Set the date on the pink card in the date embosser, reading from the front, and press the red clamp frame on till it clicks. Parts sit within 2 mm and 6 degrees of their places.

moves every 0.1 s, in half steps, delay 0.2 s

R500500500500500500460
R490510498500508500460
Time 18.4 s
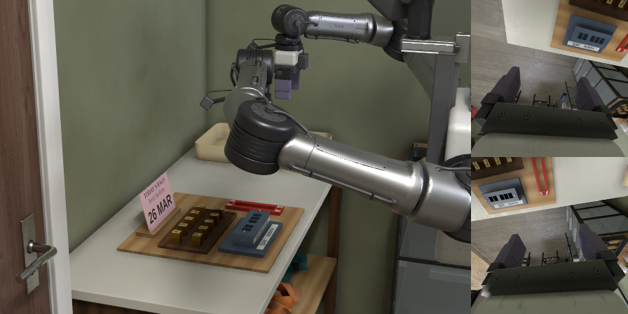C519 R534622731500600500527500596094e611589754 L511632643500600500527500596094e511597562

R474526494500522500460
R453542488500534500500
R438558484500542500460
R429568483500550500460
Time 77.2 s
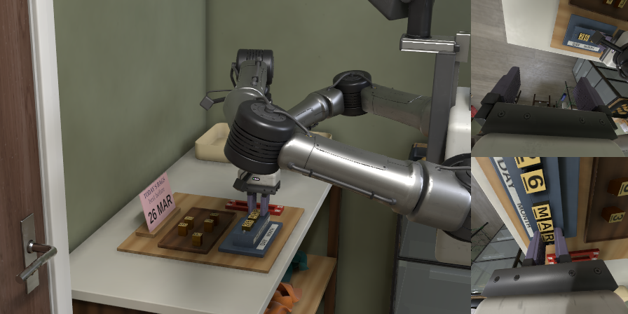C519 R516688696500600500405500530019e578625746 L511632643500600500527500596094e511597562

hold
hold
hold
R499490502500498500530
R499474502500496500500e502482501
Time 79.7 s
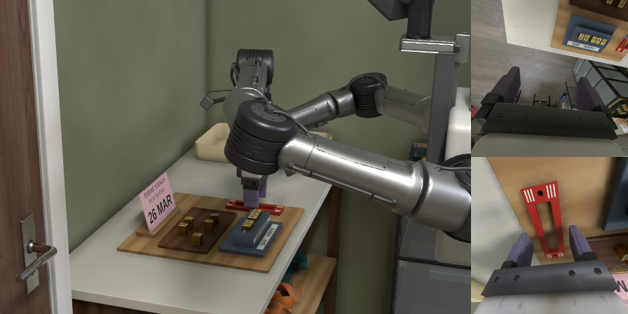C519 R515697731500600500470500405064e590628754 L511632643500600500527500596094e511597562

R500514500
R499508502500500500500
hold
R500500500
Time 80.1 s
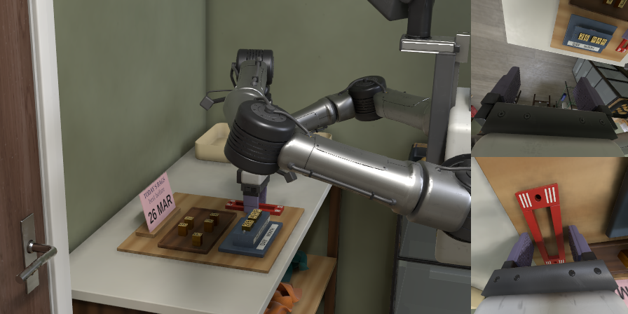C519 R515700730500600499470499405058e590630753 L511632643500600500527500596094e511597562

hold
hold
R500500500500500500494
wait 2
R500480500500500500490
R500458500
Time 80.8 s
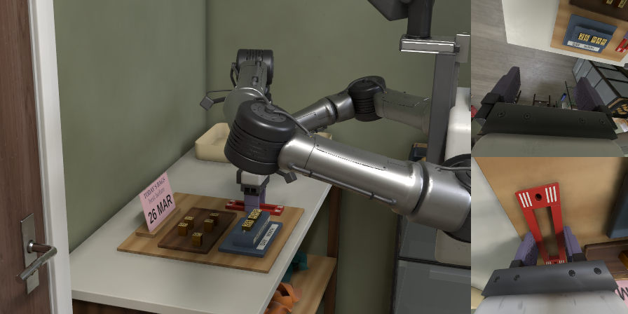C519 R515700730500600500470500405045e590630753 L511632643500600500527500596094e511597562

R500434500
R499420491500506500500
R498428463500526500500e491462494
R495448429500550500500e475468486
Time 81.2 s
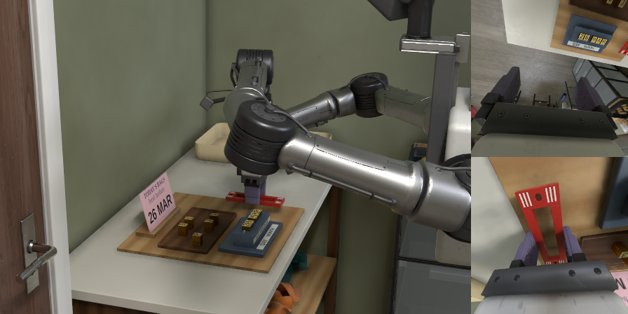C519 R515689730500600500470500405045e591625754 L511632643500600500527500596094e511597562

R494472405500572500500
R494490395500586500500
R494502395498596499500
R495500397498598499500
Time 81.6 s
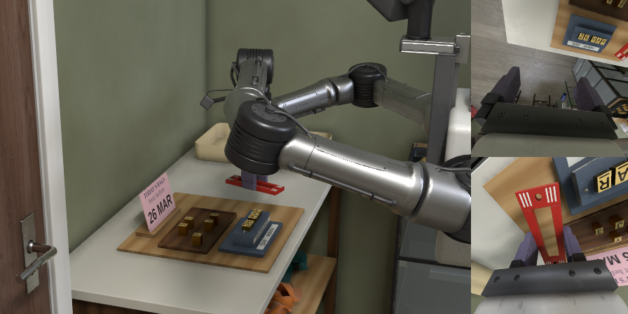C519 R514679714499600500433500426045e584620750 L511631643500600500527500596094e511598562

R496500406498596499500
R496502417500592500500e457490466
R496506434500582500500
R497512452500568500500
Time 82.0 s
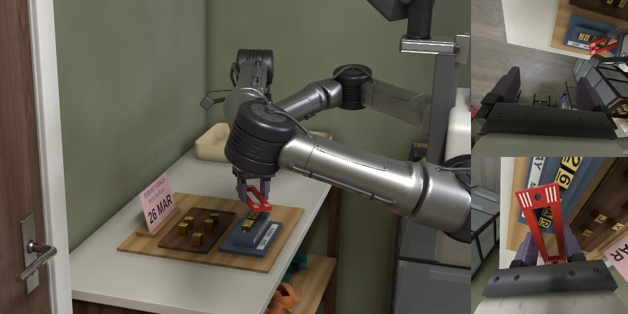C519 R513679694500600500402500480045e576620745 L511632643500600500527500596094e511598562

R499516474498540499500
R500516489498514499500
R499512497
R500506500
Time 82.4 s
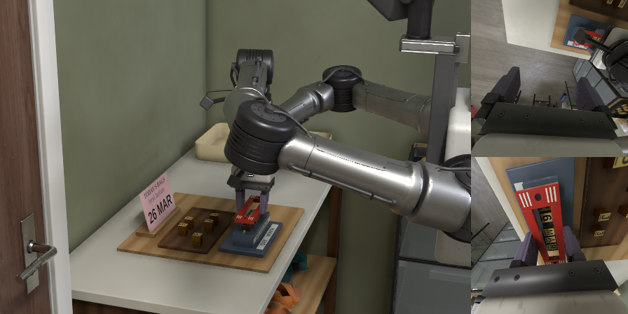C519 R512682683500600500404500529045e569621739 L511632643500600500527500596094e511598562

hold
hold
hold
R498504499
R499508497
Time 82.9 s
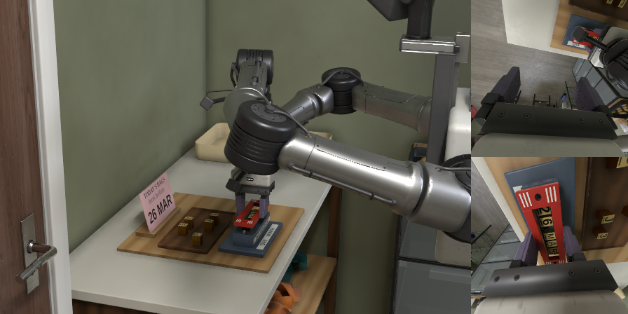C519 R512684683500600500404500530045e569621739 L511632643500600500527500596094e511598562

R501512498
R500512500
R500512500
R500512500
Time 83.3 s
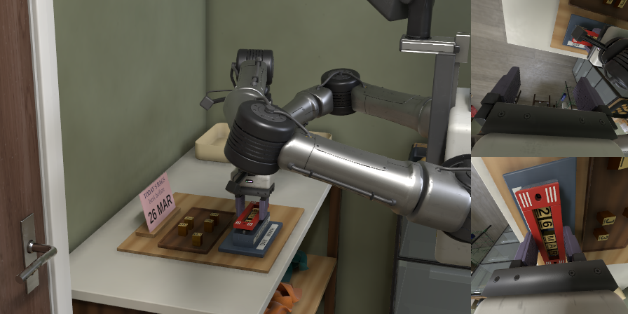C519 R512685683500600500404500530045e569622739 L511632643500600500527500596094e511598562

R500510500
R500508500
hold
R500504500500500500500
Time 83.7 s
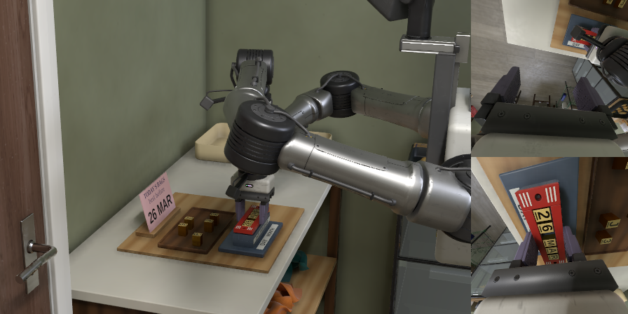C519 R512688683500600500404500530045e569624739 L511632643500600500527500596094e511598562

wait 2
R500510500
R500516500
R500522500
R500528500
R500528500
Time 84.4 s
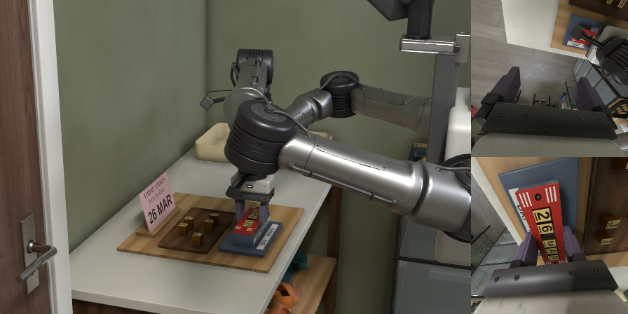C519 R512688683500600500404500529045e569624739 L511631643500600500527500596094e511597562

R500530500
hold
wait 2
R498522499
R498512499
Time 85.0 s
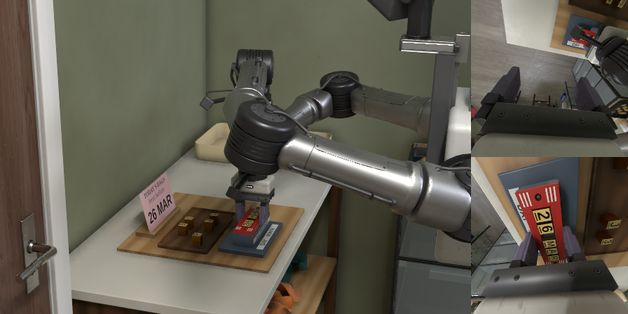C519 R512688683500600500404500529045e569624739 L511632643500600500527500596094e511598562

R498506499
R498500499
R498498499
R498496499
hold
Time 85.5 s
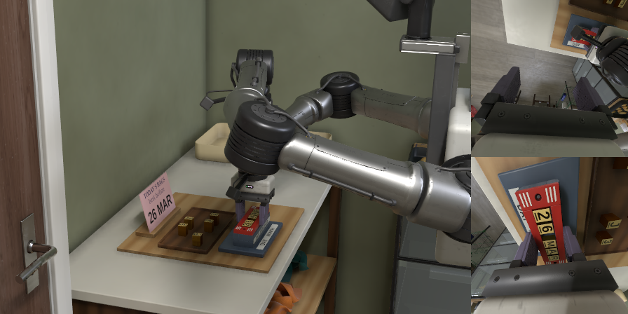C519 R512688683500600500404500529045e569624739 L511632643500600500527500596094e511598562

hold
R498496499500500500519
hold
hold
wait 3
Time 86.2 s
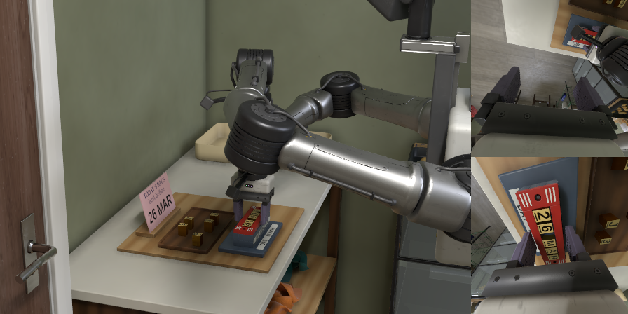C519 R512688683499600500404500529057e569624739 L511631643500600500527500596094e511597562

R502494501
R502478501
R505454498
R512432496
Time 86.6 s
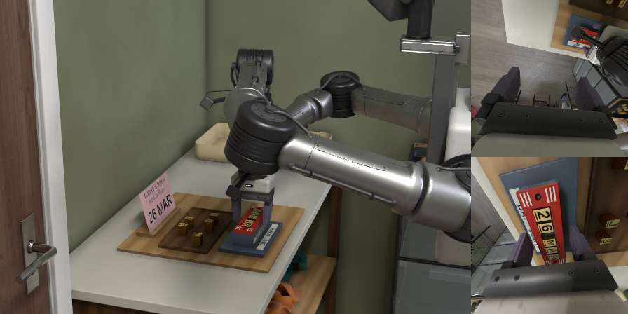C519 R512687683500600500404500529064e569623739 L511631643500600500527500596094e511598562

R519424495e512456507
R529422492e516454508
R532432491e516462508
R529450492
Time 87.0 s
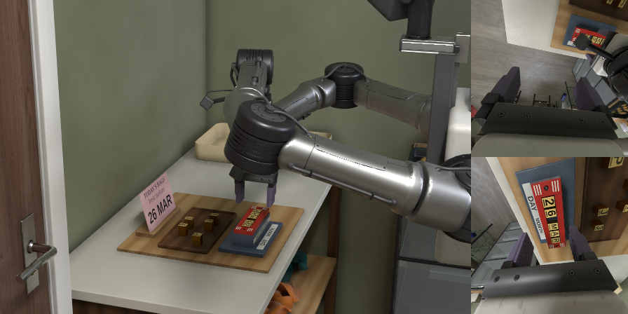C519 R515672682499600500404500530064e572614741 L511631643500600500527500596094e511597562

R522466494
R515478495
R507488498
R503496499
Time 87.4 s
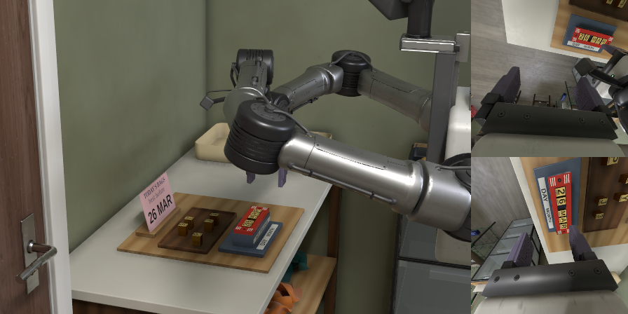C519 R520662680499600500404500529064e574610742 L511632643500600500527500596094e511597562

hold
hold
hold
hold
